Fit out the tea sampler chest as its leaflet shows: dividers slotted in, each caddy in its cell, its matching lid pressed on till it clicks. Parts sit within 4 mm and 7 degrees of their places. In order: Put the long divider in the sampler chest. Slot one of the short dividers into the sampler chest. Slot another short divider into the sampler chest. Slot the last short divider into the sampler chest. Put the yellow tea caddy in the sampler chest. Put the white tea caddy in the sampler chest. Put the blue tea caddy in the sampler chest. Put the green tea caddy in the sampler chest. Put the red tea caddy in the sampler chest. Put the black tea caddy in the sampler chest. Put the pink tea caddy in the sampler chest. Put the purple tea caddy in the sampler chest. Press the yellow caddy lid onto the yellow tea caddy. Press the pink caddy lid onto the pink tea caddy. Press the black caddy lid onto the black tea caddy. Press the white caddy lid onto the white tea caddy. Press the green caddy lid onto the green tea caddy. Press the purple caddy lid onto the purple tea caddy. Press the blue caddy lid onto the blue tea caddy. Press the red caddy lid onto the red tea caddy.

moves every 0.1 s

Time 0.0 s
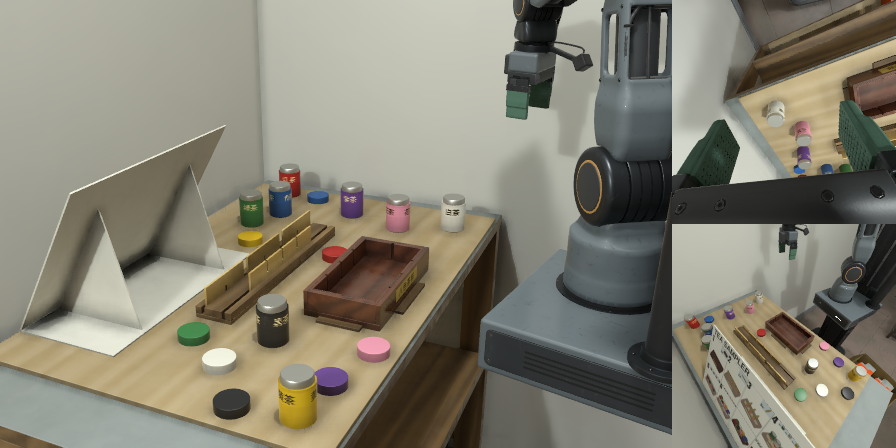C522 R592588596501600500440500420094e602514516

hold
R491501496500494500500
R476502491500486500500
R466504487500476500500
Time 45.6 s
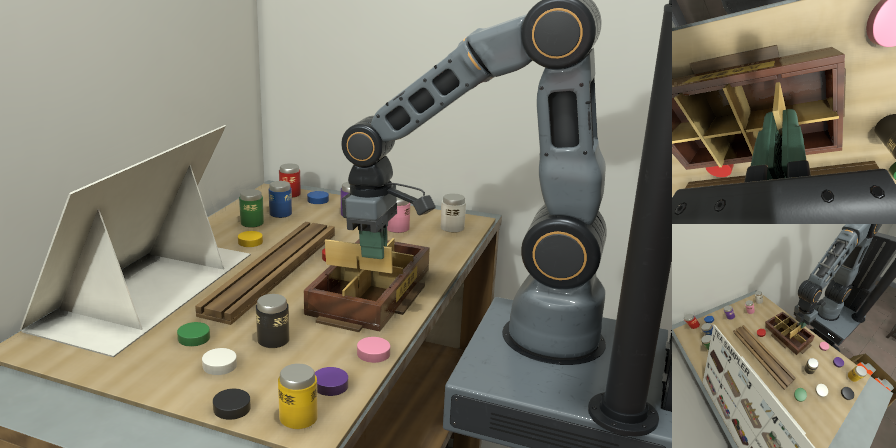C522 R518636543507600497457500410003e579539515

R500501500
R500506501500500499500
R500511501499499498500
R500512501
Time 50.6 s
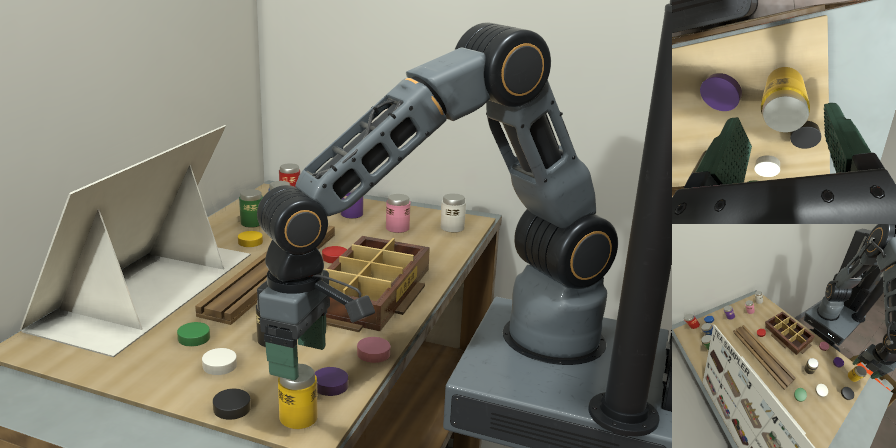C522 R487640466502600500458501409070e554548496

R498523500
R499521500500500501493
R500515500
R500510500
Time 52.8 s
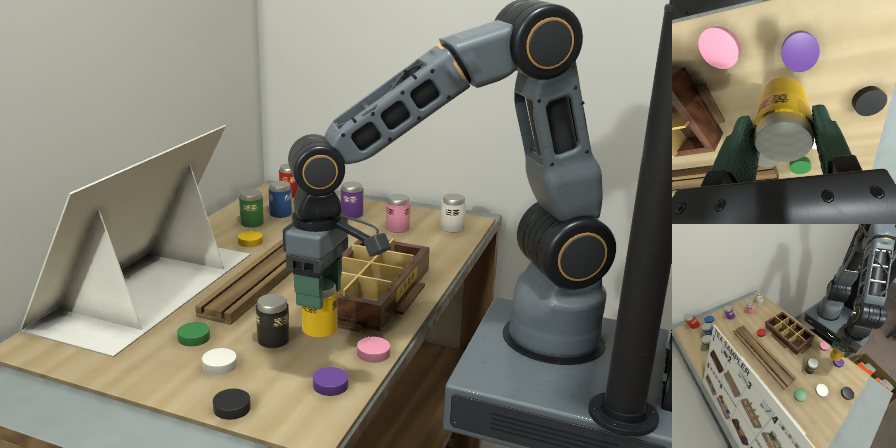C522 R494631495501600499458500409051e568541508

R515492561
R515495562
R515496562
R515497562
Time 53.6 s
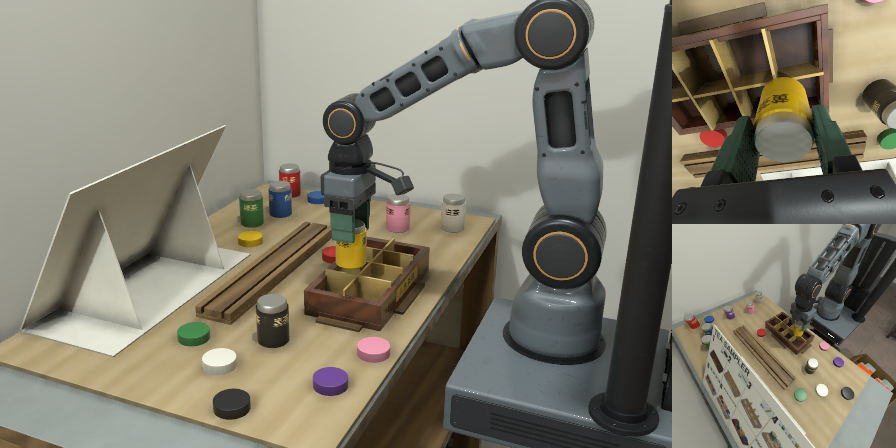C522 R509628549501600499458500409051e577539516

R514504561
R512505553
R510505541
R506504524
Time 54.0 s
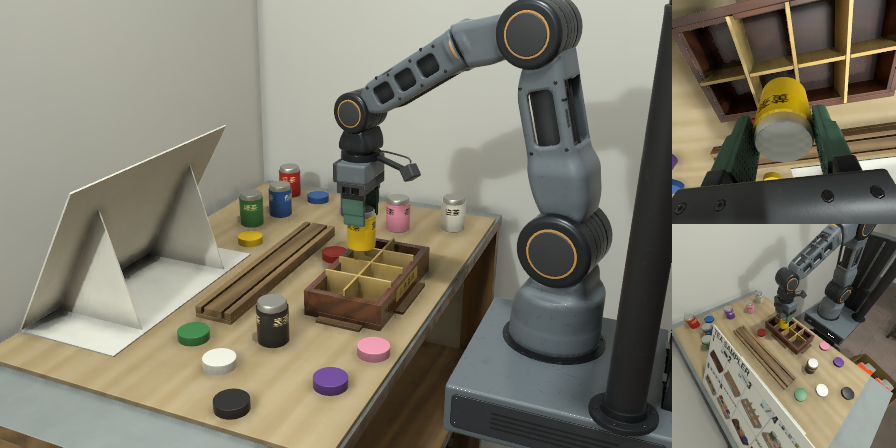C522 R514630568502600499458500409051e573541522

hold
hold
R499500500
R499501500
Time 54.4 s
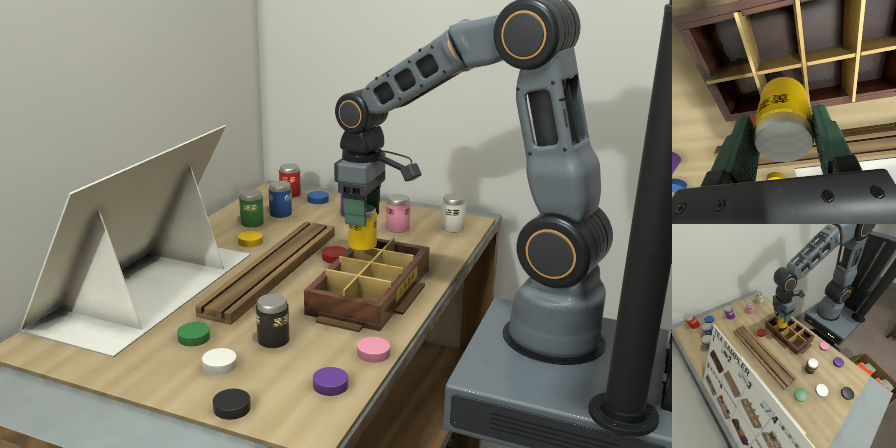C522 R514630569502600500458501409051e572541523

R499505501
R499510501
R499512501
R499513500
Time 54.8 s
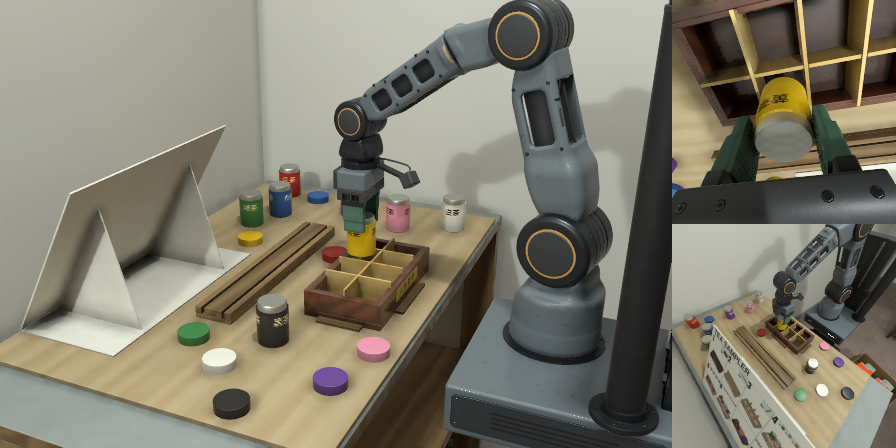C522 R513634570502600500458501409051e571542524

R500516500
R500520500
R500521500
R500518500
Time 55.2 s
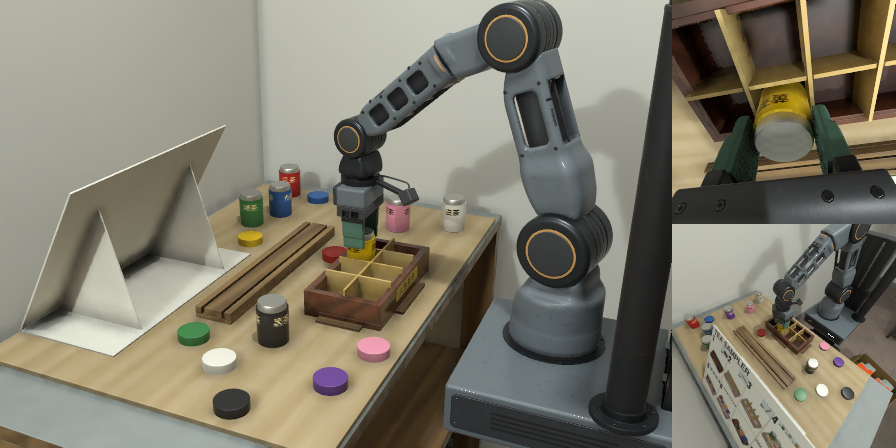C522 R513642570502600500458500409051e567543527

R500514500
R500510500
hold
R500501500
R500501500
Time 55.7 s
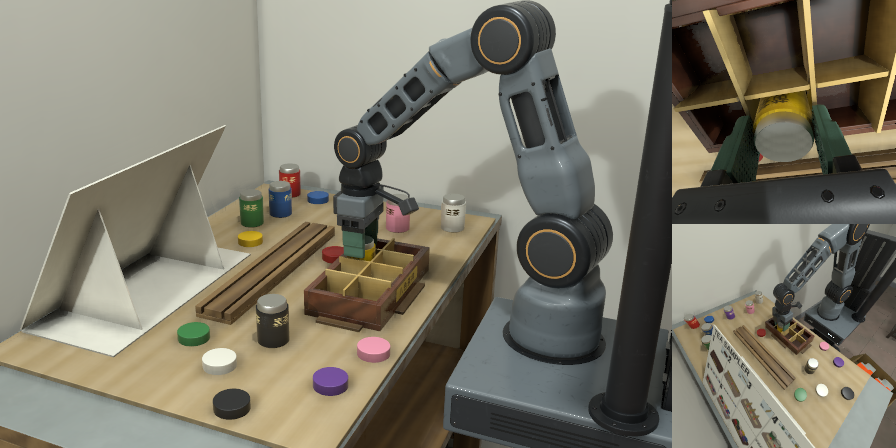C522 R513646569502600500458500409051e565544528

hold
R500501500500501500515
R500501500500501500506
hold
hold
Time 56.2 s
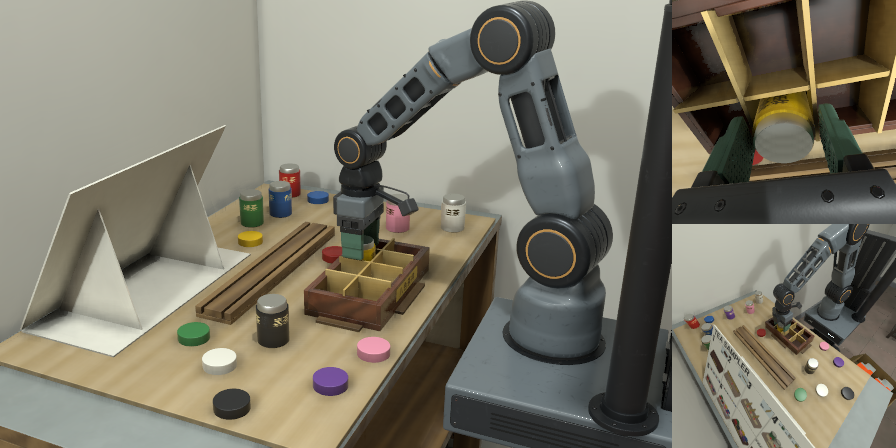C522 R513646569502600500457500410065e565544529

hold
hold
hold
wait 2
R500486500
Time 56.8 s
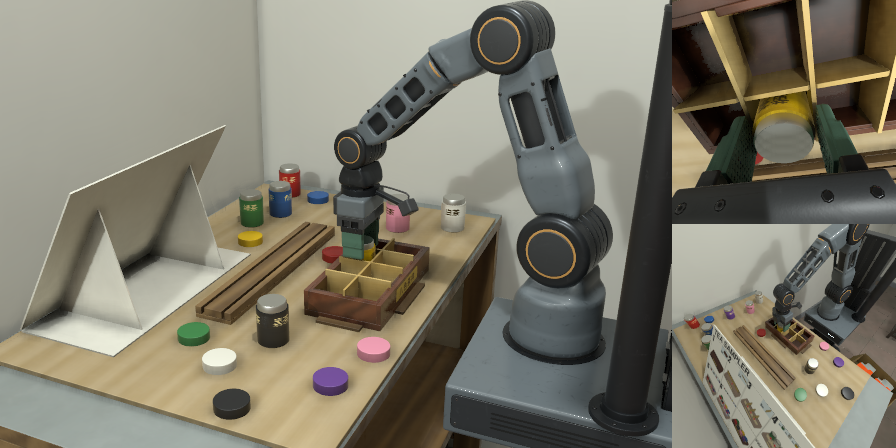C522 R513646569502600500457500410057e565544529

R502473503500501500513
R514469517500508500500
R527475533500516500500
R535482544500522500500
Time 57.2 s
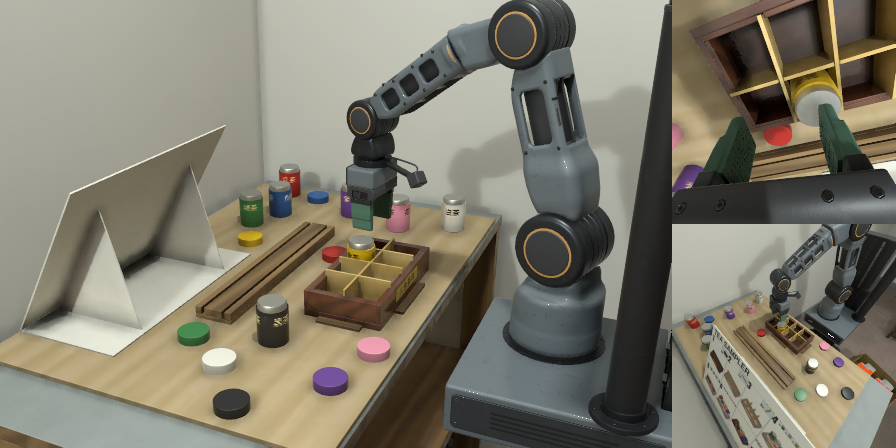C522 R521634579501600500444500417065e571542526

R538489547500525500500
R538494548500526500500
R539498549500526499500
R539500549500526499500
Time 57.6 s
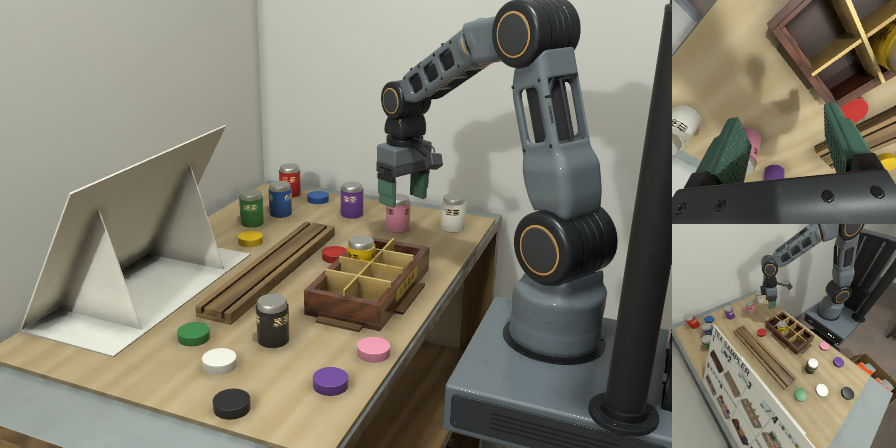C522 R535631596501600499420500440070e574543532

R540502550501525499500
R540504550501524500500
R539506549501523500500
R539509549500521499500
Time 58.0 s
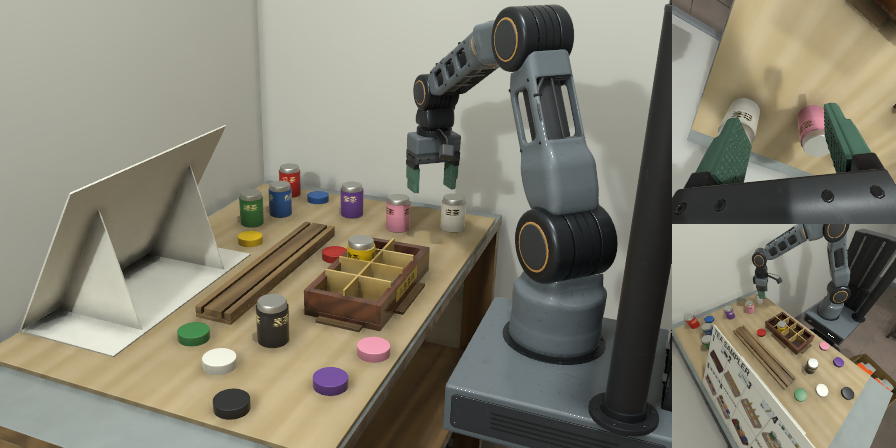C522 R554633618500600499403500474070e576546544

R538511547500519499500
R532513540501514499500
R525513531501508500500
R514509518
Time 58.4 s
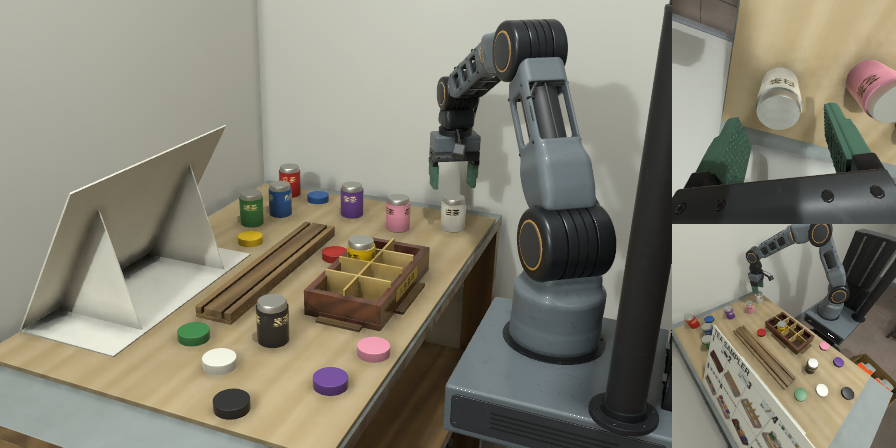C522 R566638633500600498400500491070e579553556

R505504507500501500500
hold
hold
R501509499501500499500
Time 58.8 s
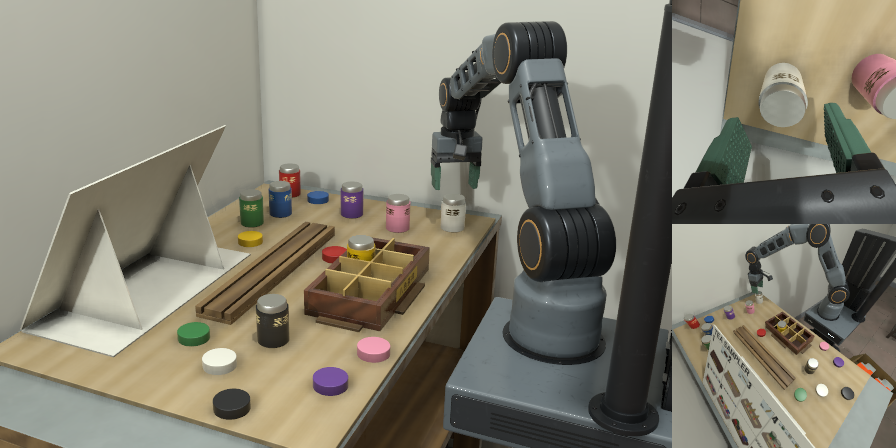C522 R566638634501600499400501491070e579554558

R501518497
R500522497
R500521499500500500493
R500516500
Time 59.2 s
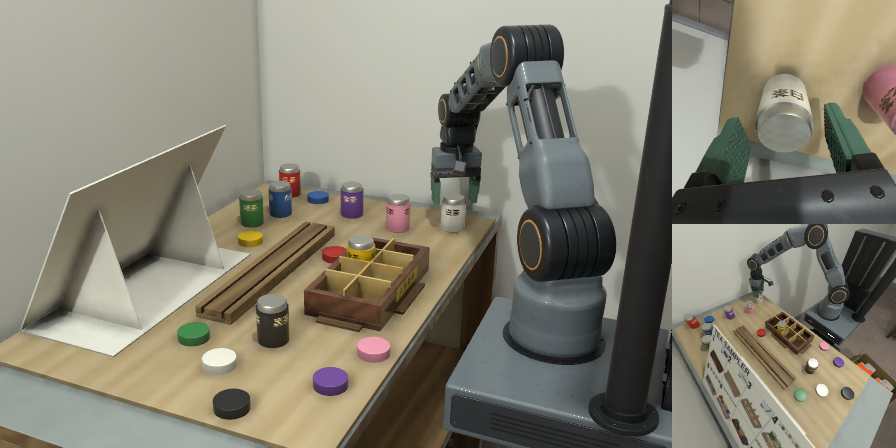C522 R567647633501600499400501491069e579556560

R500510500
R500504500
hold
hold
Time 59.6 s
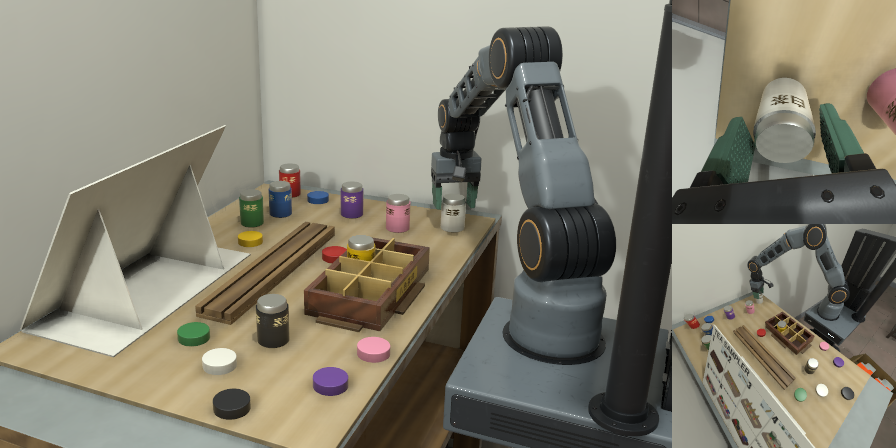C522 R567649633501600499400501491063e579557561

R500500500500500500478
hold
hold
hold
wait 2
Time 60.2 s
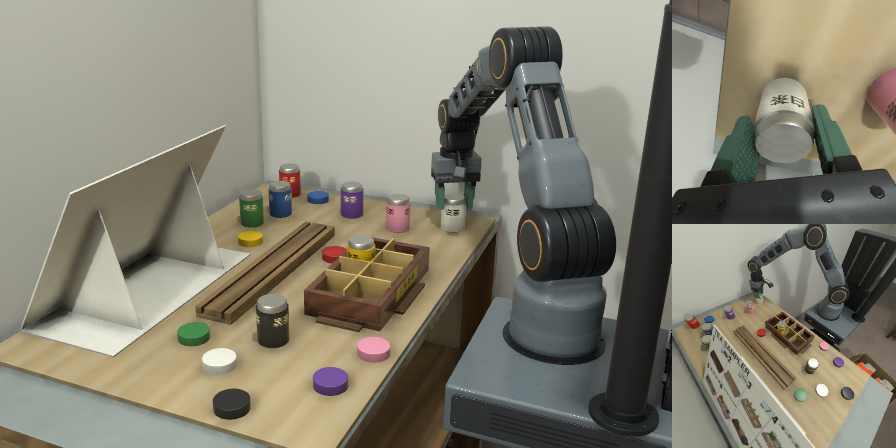C522 R567649633501600499400501491051e578557561

R500496500
R499490499
R493475491
R485462481
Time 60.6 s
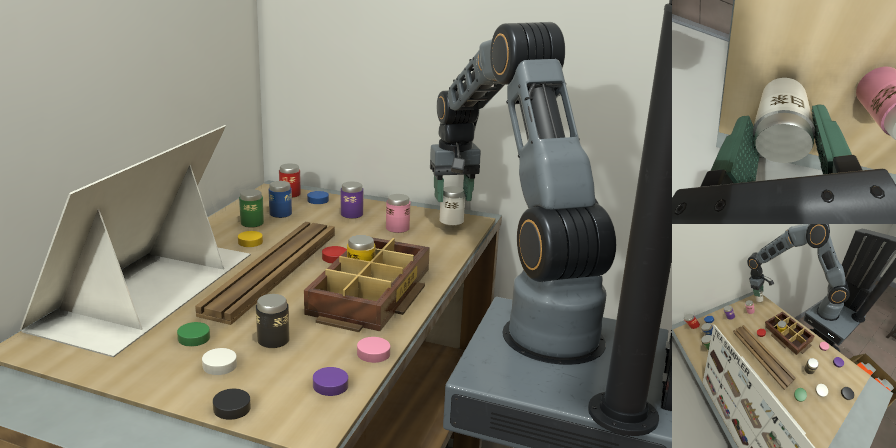C522 R565642631501600499400501491051e578555558

R476460468
R469466459
R465474453
R463480451
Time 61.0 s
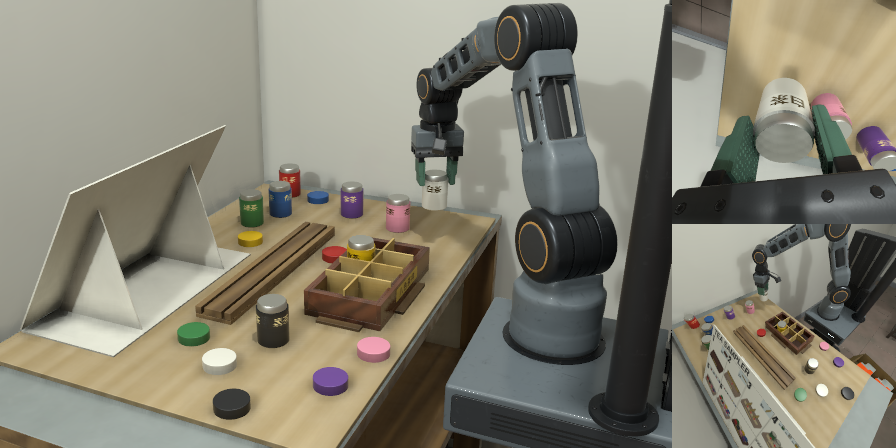C522 R552629614502600500400502491051e577546542

R463485449
R462487448
R461490448
R461493448
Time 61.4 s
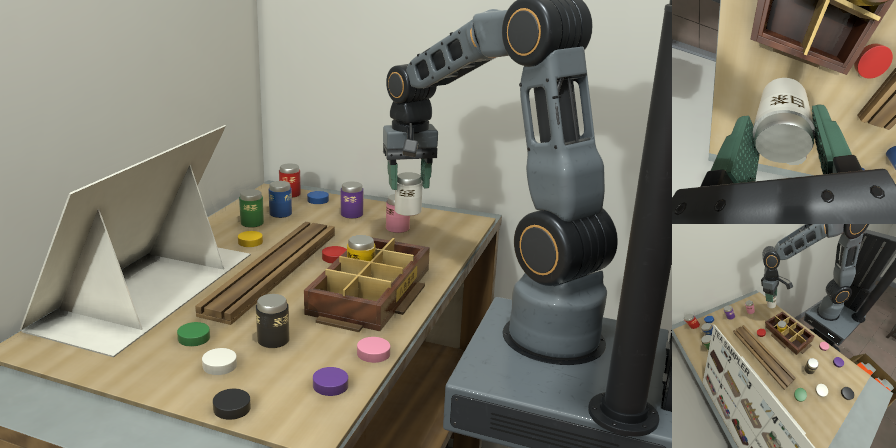C522 R535624593502600500400502491051e577541528

R461495448
R461496448
R461498448
R461501448
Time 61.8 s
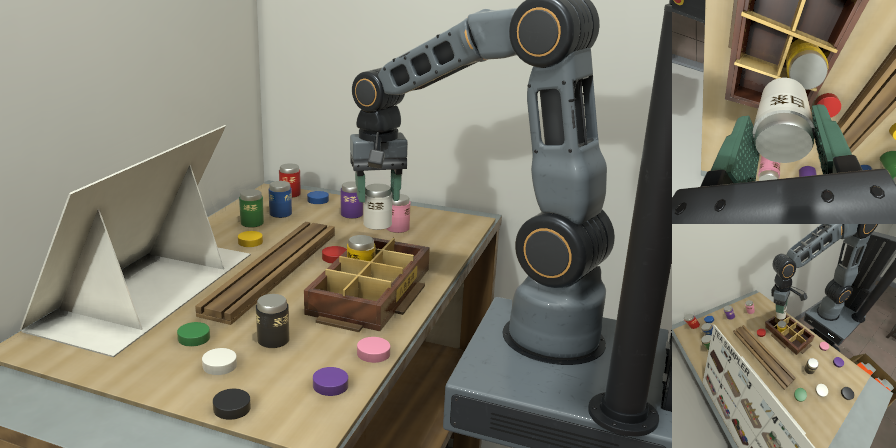C522 R521622574502600500400502491051e578540520

R462505448
R465510453
R478518471
R491523489
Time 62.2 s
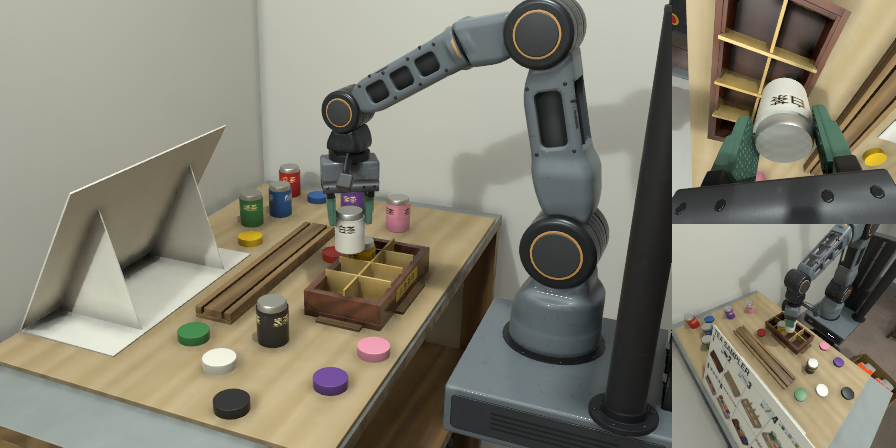C522 R508626556502600500400502491051e574540519

R498517499
R500507500
hold
hold
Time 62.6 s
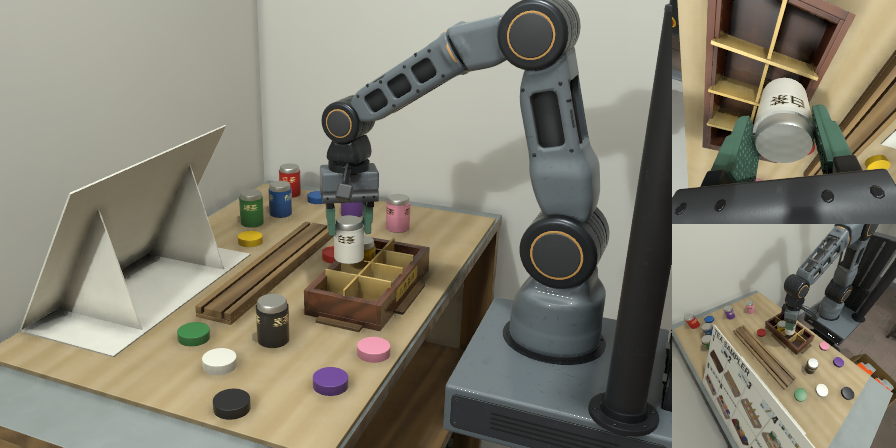C522 R507631556501600500400501491051e572541520

R500504500
R501509500
R501512500
R500512500
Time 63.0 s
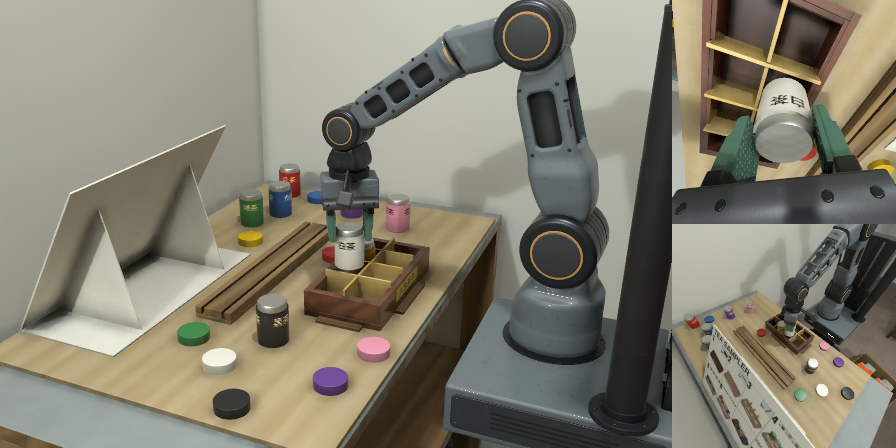C522 R508634556501600500400501491051e571541520

R500516500
R500519500
R500521500
R500519500
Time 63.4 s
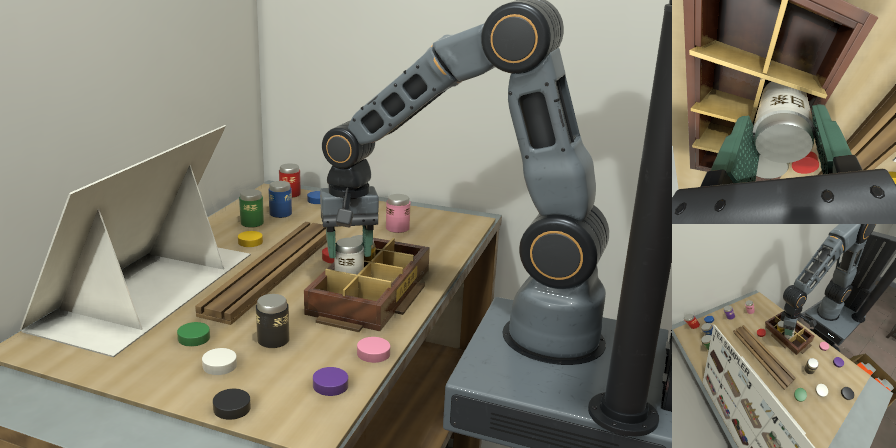C522 R508642556501600500400501491051e567542523

R500515500
R500509501
R500505500
hold
R500501500
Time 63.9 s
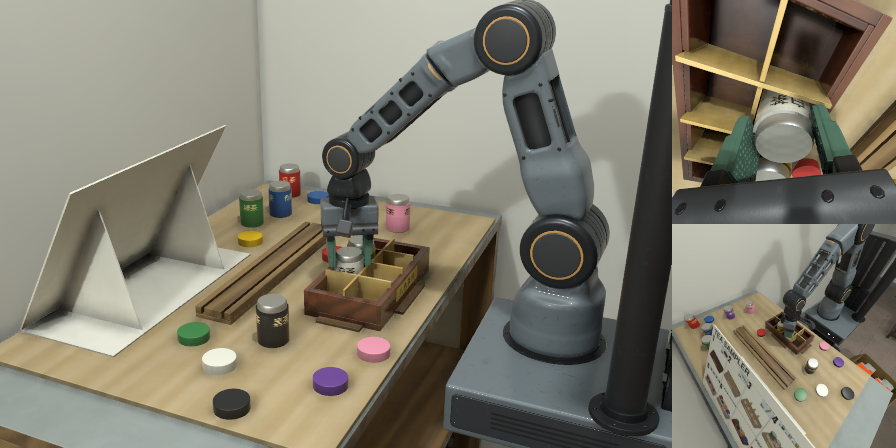C522 R508646556501600500400501491051e565543524

hold
R500500500
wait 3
R500500500500500500515
R500500500500500500507
hold
hold
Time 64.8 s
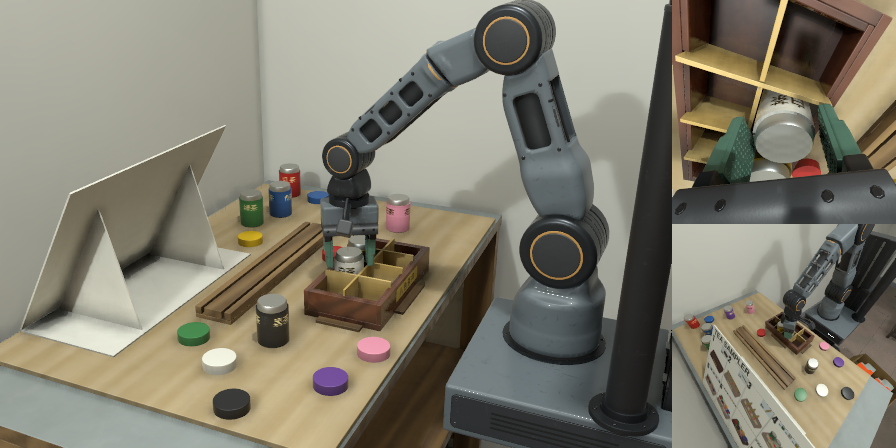C522 R508646556501600500400501491065e565543524

hold
hold
hold
hold
